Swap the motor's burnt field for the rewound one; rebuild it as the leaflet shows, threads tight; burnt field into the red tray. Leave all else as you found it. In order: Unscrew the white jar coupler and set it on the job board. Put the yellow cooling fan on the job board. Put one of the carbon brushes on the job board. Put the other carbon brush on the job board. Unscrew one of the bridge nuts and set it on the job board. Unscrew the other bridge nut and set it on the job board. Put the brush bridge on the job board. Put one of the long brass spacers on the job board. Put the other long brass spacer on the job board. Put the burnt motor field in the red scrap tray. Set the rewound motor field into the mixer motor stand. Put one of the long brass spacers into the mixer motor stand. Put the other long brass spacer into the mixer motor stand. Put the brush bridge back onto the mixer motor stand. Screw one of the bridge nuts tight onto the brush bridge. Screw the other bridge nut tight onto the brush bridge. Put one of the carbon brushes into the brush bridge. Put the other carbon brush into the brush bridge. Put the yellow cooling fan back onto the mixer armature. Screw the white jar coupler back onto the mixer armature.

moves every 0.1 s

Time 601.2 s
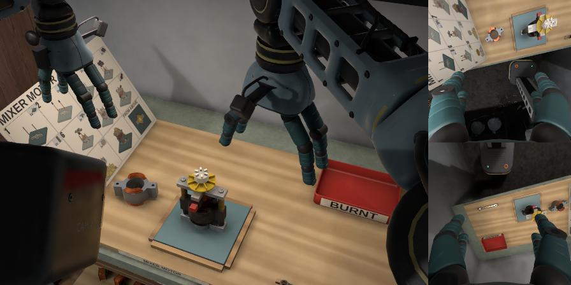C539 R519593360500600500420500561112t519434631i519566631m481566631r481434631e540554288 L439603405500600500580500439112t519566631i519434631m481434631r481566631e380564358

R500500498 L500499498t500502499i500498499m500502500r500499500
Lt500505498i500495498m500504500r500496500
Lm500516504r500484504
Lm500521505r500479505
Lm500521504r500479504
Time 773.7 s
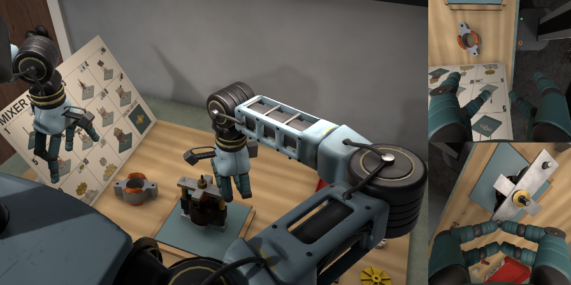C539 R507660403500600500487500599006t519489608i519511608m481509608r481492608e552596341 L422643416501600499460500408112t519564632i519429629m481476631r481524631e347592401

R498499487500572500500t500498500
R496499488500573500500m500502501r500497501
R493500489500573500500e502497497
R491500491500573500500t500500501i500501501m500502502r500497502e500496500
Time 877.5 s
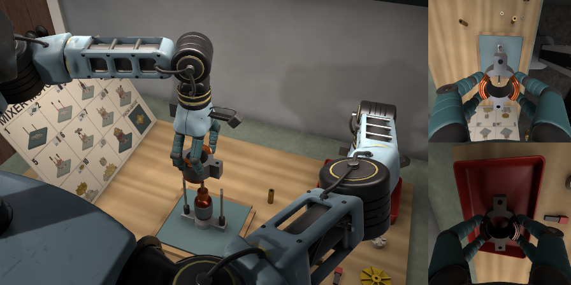C539 R583677427508598519462520410054t519466630i519536631m481533631r481469632e546606349 L490639408499600501463501407047t519531630i519467631m481467631r481532631e413585404

Rt500497500i500504500m500504500r500497500 L505519496500500499500i502550474m502550473r502451474
Rt500491500i500510499m500510499r500489499 L505518496i502550474m502550473r502451474
Rt499491500i500510499m500511499r500487499 L502516496i502550474m502550473r502451474
Ri500506500m500508500r500490500 L500513498i502550474m502550473r502451474
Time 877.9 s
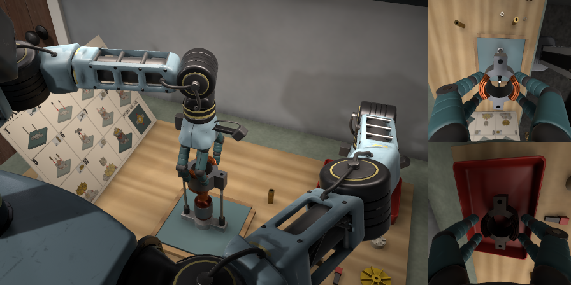C539 R583678427508598519462520410071t519457631i519544631m481542631r481458631e546606348 L492646407500600501463501407047t519531630i519467631m481467631r481532631e415589404

Rt500498500i500501500m500503500r500496500 L498512499i502550474m502550473r502451474
Ri500498500 L498512499i502550474m502550473r502451474
Rr500501500 L498511499i502550474m502550473r502451474
L498509499i502550474m502550473r502451474
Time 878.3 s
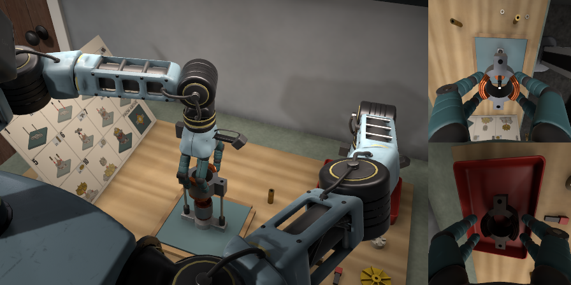C539 R583678427508598519462520410071t519456631i519544631m481544631r481456631e546606348 L492651407500600501463501407047t519531630i519467631m481467631r481532631e415591405

Li502550474m502550473r502451474
Li502550474m502550473r502451474
Li502550474m502550473r502451474
Lt499469489i502550474m502550473r502451474
Li502550474m502550473r502451474
Li502550474m502550473r502451474
Li502550474m502550473r502451474
Li502550474m502550473r502451474
R497497497 L499496499i502550474m502550473r502451474
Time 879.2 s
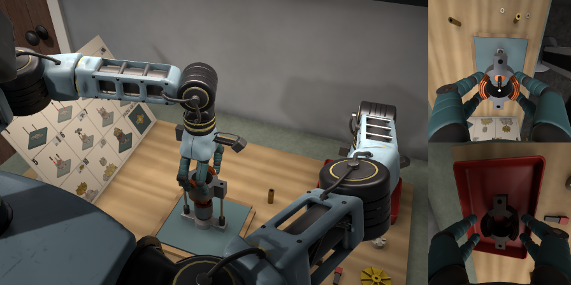C539 R583678427508598519462520410071t519456631i519543631m481544631r481457631e546606348 L492652407500600501463501407047t520531630i519467631m481467631r481532631e415592405

Li502550474m502550473r502451474
Li502550474m502550473r502451474
Li503550474m502550473r503451474
Li503550474m503550473r503451474
Li503550474m503550473r503451474
R497496497 L498499499i503550474m503550473r503451474
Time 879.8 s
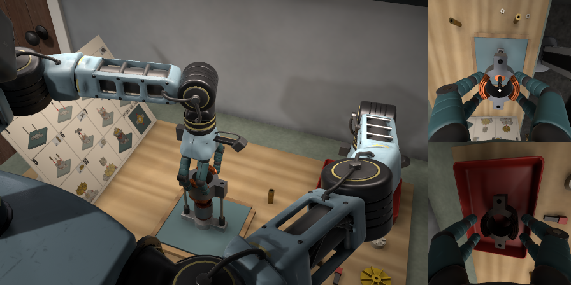C539 R583677427508598519462520410071t519456631i519543631m481544631r481457631e547606348 L492652407500600501463501407047t520531630i519467631m481467631r481532631e415592405

R497486495 L498507499i503550474m503550473r503451474
R496474492 L498517499i503550474m503550473r503451474
R492462487 L498525498i503550474m503550473r503451474
R487457481499500500500e518471475 L498528498t498469490i503550474m503550473r503451474
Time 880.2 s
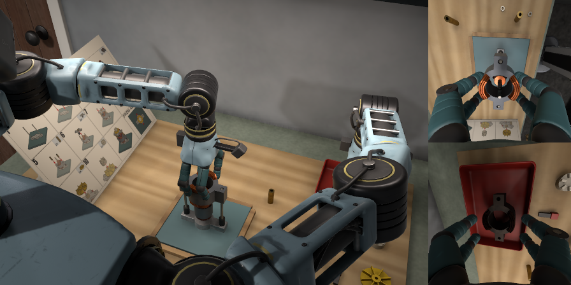C539 R582671425508598519462521410071t519456631i519543631m481544631r481457631e550602344 L492657407500600501463501407047t520531630i519467631m481467631r481532631e416594405

R477464469497501502500e520470468 L498530499i503550474m503550473r503451474
R467476457494501503500e520476463 L498529499i503550474m503550473r503451474
R459488448492501504500e519485460 L498524499i503549474m503550473r503451474
R455495444491500504500 L498516498i503549474m503550473r503451474
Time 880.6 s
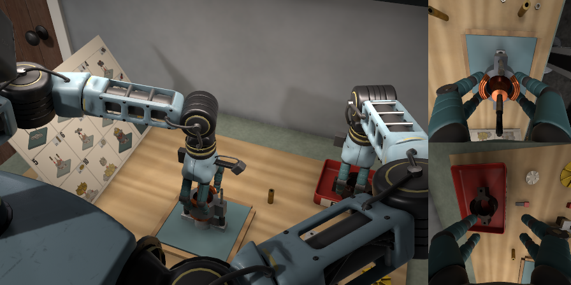C539 R573661413506599514461516409071t519456631i519543631m481544631r481457631e558593330 L492667407500600501463501407047t519531630i519467631m481467631r481532631e416599405

R453498442490500504500 L499508498i503549474m503550473r503451474
R453499443491500504500 Li503549474m503550473r503451474
R458499449491500504500 L498499499i503549474m503550473r503451474
R465500457492500504500 Li503549474m503550473r503451474
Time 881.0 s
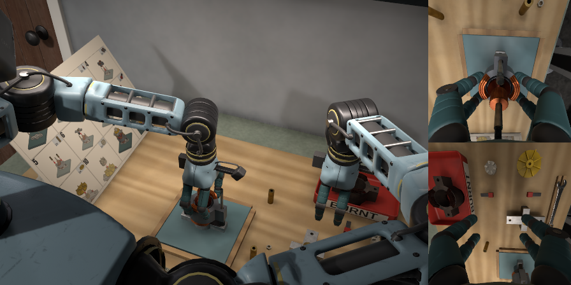C539 R560661397503600506460507409071t519456631i519543631m481544631r481457631e562592317 L492670407500600501463501407047t519531630i519467631m481467631r481532631e417601405

R477500472 Li503549474m503550473r503451474
Li503549474m503550473r503451474
Li503549474m503550473r503451474
R497499498 Li503549474m503550473r503451474
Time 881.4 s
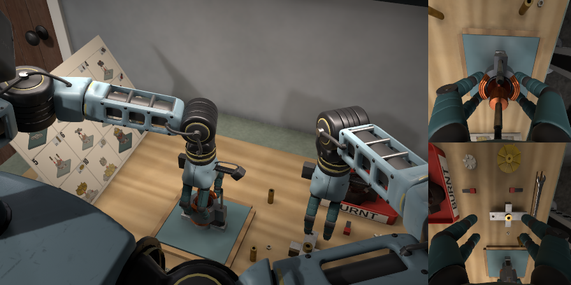C539 R552661388500600501460501408071t519456631i519543631m481544631r481457631e563592313 L492670407500600501463501407047t519531630i519467631m481467631r481532631e417601405

Li503549474m503550473r503451474
Li503549474m503550473r503451474
Li503549474m503550473r503451474
Li503549474m503550473r503451474
R499500500 Li503549474m503550473r503451474
Li503549474m503550473r503451474
Li503549474m503550473r503451474
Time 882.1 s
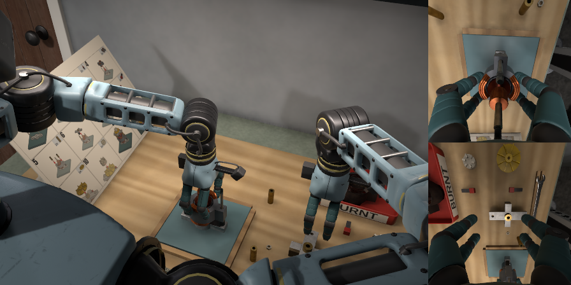C539 R552661388500600500460500408071t519456631i519543631m481544631r481457631e563592313 L492670407500600501463501407047t519531630i519467631m481467631r481532631e417601405

Li503549474m503550473r503451474
Li503549474m503550473r503451474
Li503549474m503550473r503451474
Li503549474m503550473r503451474
Rt500513500i500487500m500487500r500512500 L499500500t499484496i502528491m502529491r502472491
Lt500501500i500500501m500500501r500501500
Rt500513500i500488500m500488500r500512500 Lt500502500i500498500m500498500r500502500
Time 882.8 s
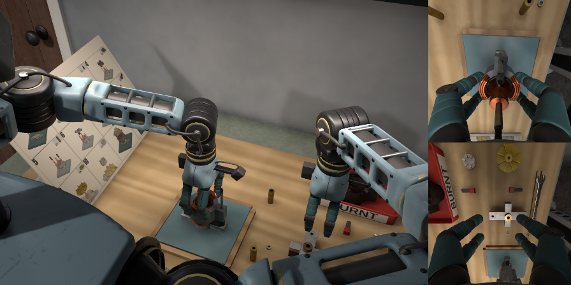C539 R552661388500600500460500408054t519465631i519535631m481536631r481464631e563592313 L492670407500600501463501407049t519532630i519467631m481466631r481533631e417601405

R499499500t500512500i500488500m500488500r500512500 Lt500503500i500496500m500496500r500504500
Rt500510500i500489500m500488500r500512500 L498492499t500510500i500490499m500491499r500509500
Rt500508498i500487497m500487497r500514497 L498476499t499513501i500488500m500488500r500512500
Rt500503500i500496500m500497500r500504500 L498460499i500492500m500492500r500509500
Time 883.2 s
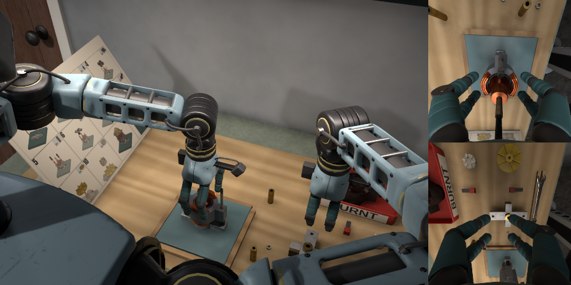C539 R552662389500600500460500408026t519479630i519521630m481521630r481479630e563592314 L492666407500600501463501407071t519544631i519456631m481456631r481543631e416599405

Rt500508498i500488496m500488496r500512496 L498448499t499504500m500497500r500504500
Rt500517494i500474489m500474489r500526489 L495444499
Rt500502500i500495499m500495499r500506499 L488443500t500499500
Rt500493503i500510504m500509504r500491504 L471454503
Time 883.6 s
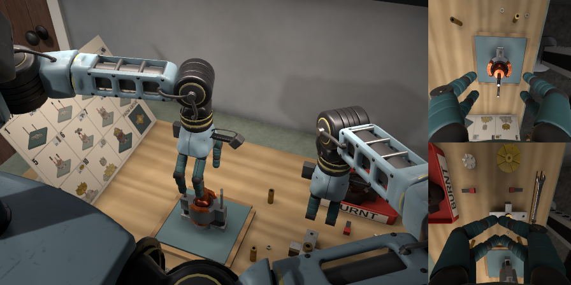C539 R552661388500600500460500408000t519490627i519505625m481507625r481494626e563592313 L491650407500600501463501407075t518546631i519455631m481455631r481545631e414591405

Ri500516506 L448471506
R490500499 L429486508500501500500
R476502498r500495501 L418494509499501501500
R462503496 L415498509499501501500e421498507
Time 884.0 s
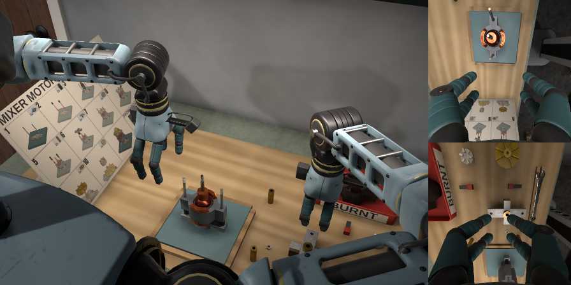C539 R548662388500600500460500408025t519479631i519520631m481520631r481480631e563592314 L468642410501600502462502407074t518545631i519455631m481455631r481545631e394587411

R452505495 L415499508499501501500e420500499
R448506495 L415499508499501501500e420502491
R445507495 L415499508
R445507495 L419499508499501501500
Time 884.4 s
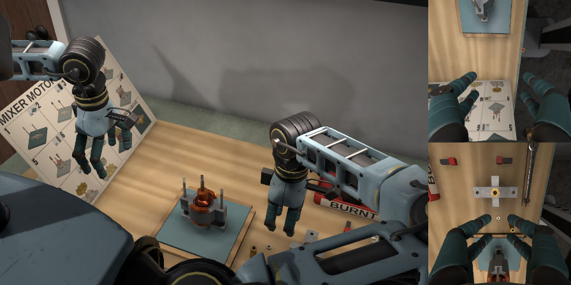C539 R531664387501600500460501408025t519479631i519521631m481521631r481479631e562592318 L440641413501600501461502408074t518545631i519455631m481455631r481545631e366588409

R446508494e492496525 L425500507
R452512495 L442500505499501501500
R463519496 L466501502
R476520497 L485501500
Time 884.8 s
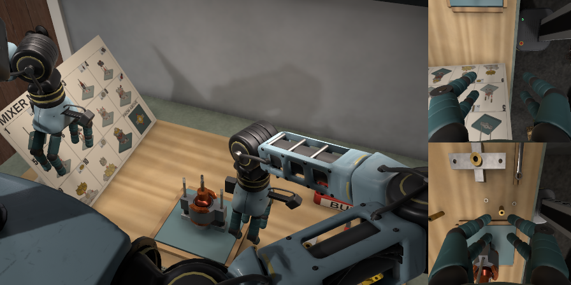C539 R516669386501600500460501408025t519479631i519521631m481521631r481479631e559591326 L422641415502600501460501408074t518545631i519455631m481455631r481545631e347591401

R489514498
L500500499
hold
hold
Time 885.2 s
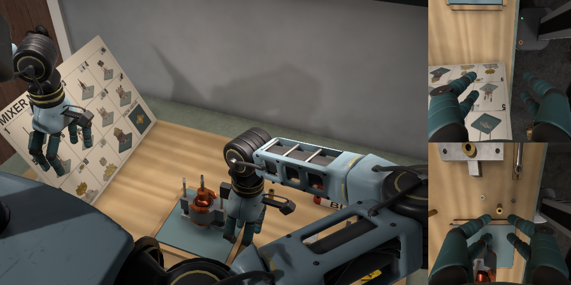C539 R514672386500600500460500408025t519479631i519521631m481521631r481479631e559592328 L422641415501600500460501408074t518545631i519455631m481455631r481545631e347591400

hold
hold
R500500499
R501501499 L501500499
R502501499 L501500499
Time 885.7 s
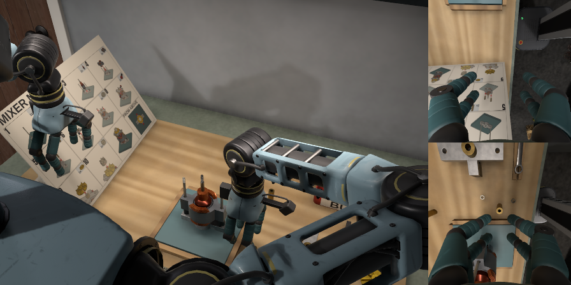C539 R514672386500600500460500408025t519479631i519521631m481521631r481479631e559592328 L422641415501600500460501408074t518545631i519455631m481455631r481545631e347591401

hold
hold
hold
hold
R499508499
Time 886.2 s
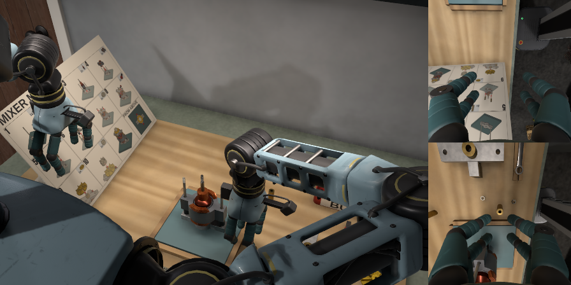C539 R514672386500600500460500408025t519479631i519521631m481521631r481479631e559593328 L422642415501600500460501408074t518545631i519455631m481455631r481545631e347591401

R500517499
R500523499500501500500
R500524499
R500521498
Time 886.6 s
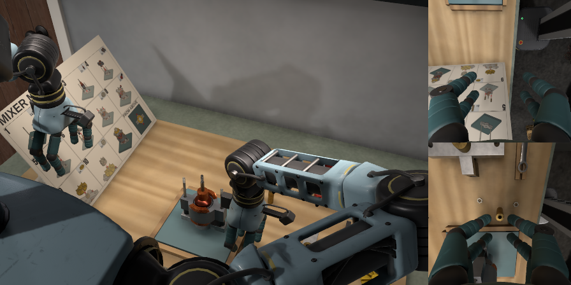C539 R514680386500600500459500409025t519479631i519521631m481521631r481479631e558595330 L422642416501600500460501408074t518545631i519455631m481455631r481545631e347591401

R499517498
hold
R500505499
hold
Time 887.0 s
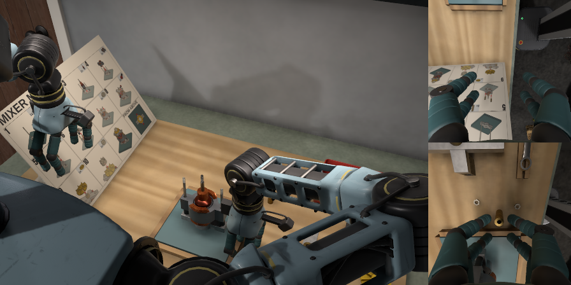C539 R514683386500600500459500409025t519479631i519521631m481521631r481479631e558597331 L422642415501600500460501408074t518545631i519455631m481455631r481545631e347591401

hold
hold
Rt500505500i500496500m500495500r500506500
R499499499
Rt500505500m500495500
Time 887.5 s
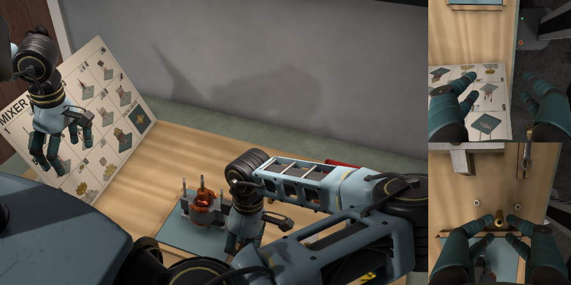C539 R514683386500600500459500409018t519483631i519518631m481517631r481483631e558597331 L422642415501600500460501408074t518545631i519455631m481455631r481545631e347591401

Rt500505500i500496501m500495500r500506500
Rt500505500i500496501m500495500r500506500
Rt500505500i500496500m500495500r500506500
Rt500505500i500494500m500495500r500506500
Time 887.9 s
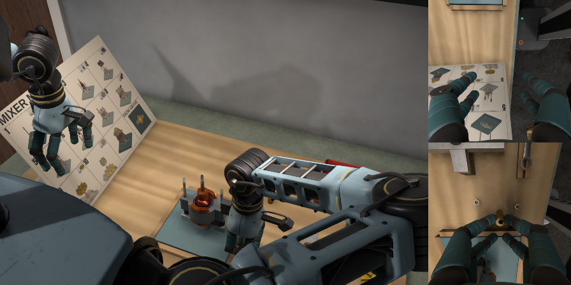C539 R514683386500600500459500409011t519488631i519515632m481512631r481490631e558597331 L422642415501600500460501408074t518545631i519455631m481455631r481545631e347591401

Rt499500500i500499500m500495500r500506500
Rm500495500r500506500
Ri500499499m500495500
Rt500507498i500492497m500495497r500505497
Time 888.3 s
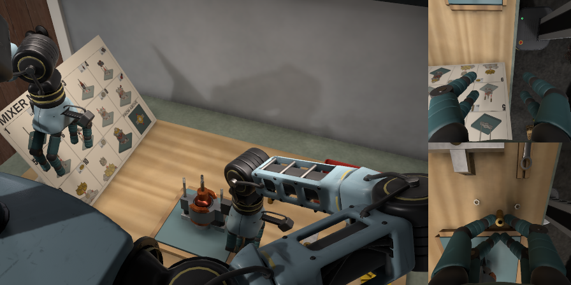C539 R514683386500600500459500409011t518487632i519515632m481508632r481494632e558597331 L422642415501600500460501408074t518545631i519455631m481455631r481545631e347591401

Rt500511496i500486494m500489494r500511494
R500499499t501513494i500481492m500485491r500515491
R500497499
R500494499t500511495m500486493
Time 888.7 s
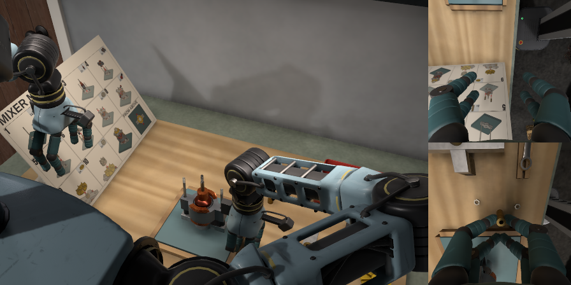C539 R514683386500600500459500409008t519490630i519514631m481506630r481495630e558597331 L422642415501600500460501408074t518545631i519455631m481455631r481545631e347591401

R500491499
R500490499
R500492499
hold
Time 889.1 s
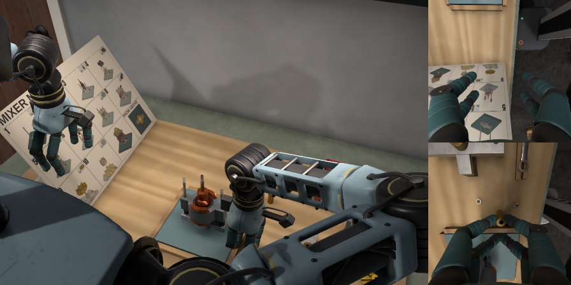C539 R515680386500600500459500409008t518490631i519514631m481506630r481495630e558596330 L422642415501600500460501408074t518545631i519455631m481455631r481545631e347591401

R499498499
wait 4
R499499499
hold
hold
R500482499e500490498
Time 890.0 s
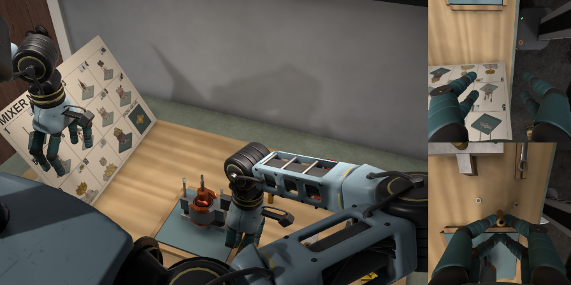C539 R514680386500600500459500409008t518490631i519514631m481506630r481495630e558596330 L422642415501600500460501408074t518545631i519455631m481455631r481545631e347591401

R500464499
R500448499
R499441499
R500437499
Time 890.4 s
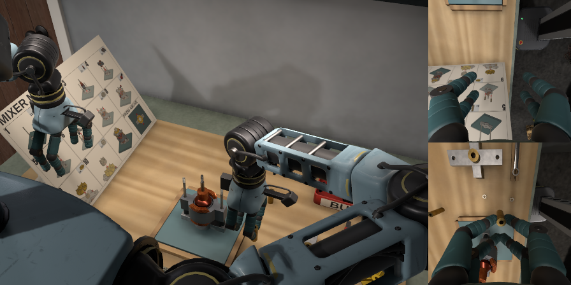C539 R514663386500600501459501409008t518490631i519514631m481506630r481495630e559590327 L422642415501600500460501408074t518545631i519455631m481455631r481545631e347591401

R499435500
R493436504e495476500
R484440510499499501500t500510496i499481491e488474513
R467455523498500501500
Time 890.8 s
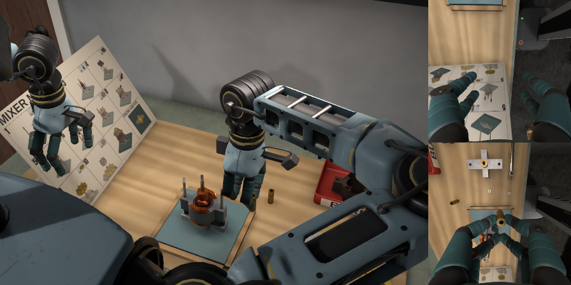C539 R511642388500600500460500408008t518490631i519514631m481506630r481495630e558583326 L422642415501600500460501408074t518545631i519455631m481455631r481545631e347591401

R451473536497500501500
R440488545497500501500 L499500500
R435497548497500501500
R434501548498500501500i499481492
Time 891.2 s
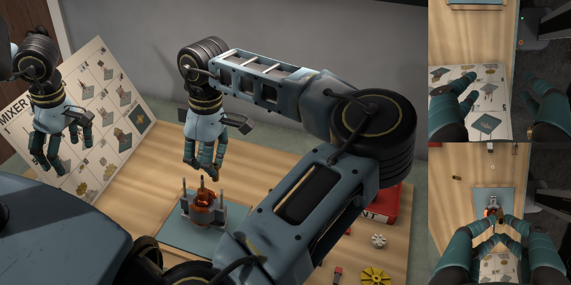C539 R492638403499600496460496409008t518490631i519513631m481506630r481495630e545578345 L422642416500600500460500408074t518545631i519455631m481455631r481545631e347591401

R437506544499500502500
R455518531i499481492
R475528517500500501500i499481492
R491526506i499481492
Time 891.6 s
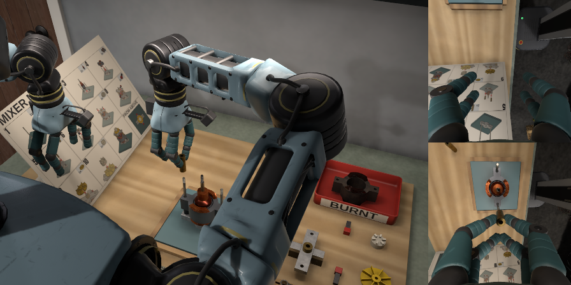C539 R478644413498600494460494409008t518490631i519513631m481506630r481495630e530580359 L422642416501600500460501408074t518545631i519455631m481455631r481545631e347591401

Ri499481492
Ri499481492
R500501498i499481492
Ri498481491
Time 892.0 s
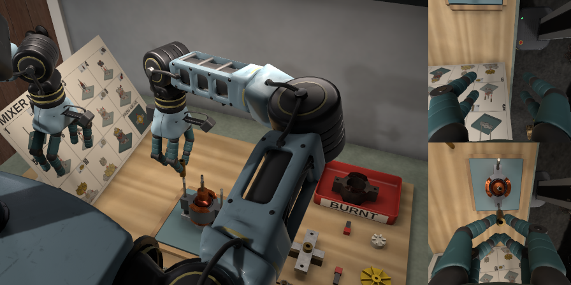C539 R478646414498600494460494409008t518490631i519513632m481506630r481495630e529582360 L422642416501600500460501408074t518545631i519455631m481455631r481545631e347591401

R500500498501500500500i498481491
Ri498481491
Ri498481491
R501499499i498481491
Ri498481491
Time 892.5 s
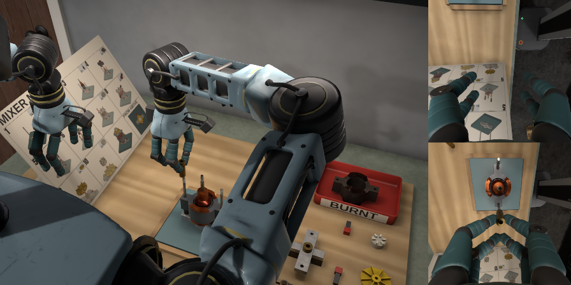C539 R478646414498600495460495409007t518490631i519513631m481506630r481495630e530582360 L422642416501600500460501408074t518545631i519455631m481455631r481545631e347591401

Ri498481491
R501500498i498481491
R502502498501500500500i498481491
R502505497i498481491
R502506498i498481491
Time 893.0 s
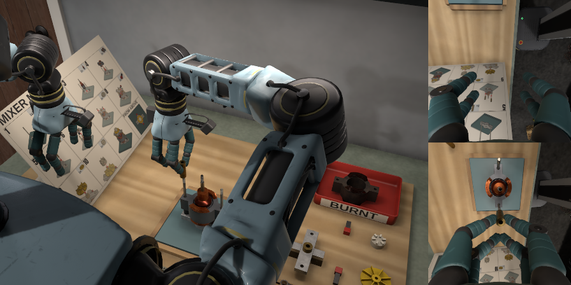C539 R478647414498600496460495409007t518490631i519513631m481506630r481495630e530582359 L422642416501600500460501408074t518545631i519455631m481455631r481545631e347591401

R501507498i498481491e499501501
R501507499i498481491e498500501
R500505498i498481491
Ri498481491
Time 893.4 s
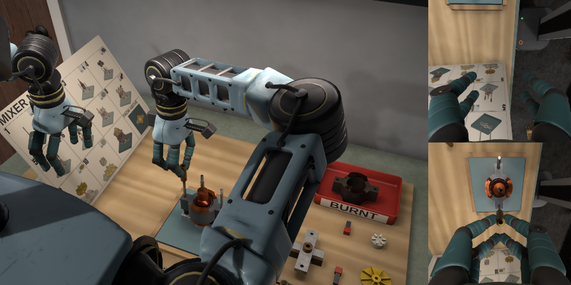C539 R478650413498600496460495409007t518490631i519513631m481506630r481495630e530582359 L422642416501600500460501408074t518545631i519455631m481455631r481545631e347591401

Ri498481491
Ri498481491
Ri498481491
Ri498481491
Ri498481491
Rt501510496i498481491
R501499499i498481491
